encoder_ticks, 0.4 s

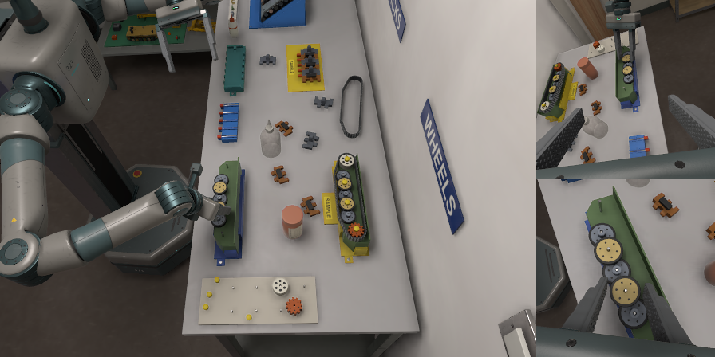R joints 80 71 -80 107 -78 67 -33, 582 -360 101, 19 43 -89, 91 -41 -1, 54. L joints 77 31 -42 132 -94 84 10, 486 -5 331, 26 -71 -66, -96 -16 -22, 128. Torso joints 735. Base. Camera 844 -901 1122, -10 53 -84, 99 10 -6
2959,2861,1134,3265,1160,2816,1669,54,2924,2396,1566,3552,975,3009,2161,128,735,0,0,2048

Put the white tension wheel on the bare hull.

2984,2860,1151,3254,1173,2849,1677,54,2924,2396,1566,3552,975,3009,2160,128,735,0,0,2048
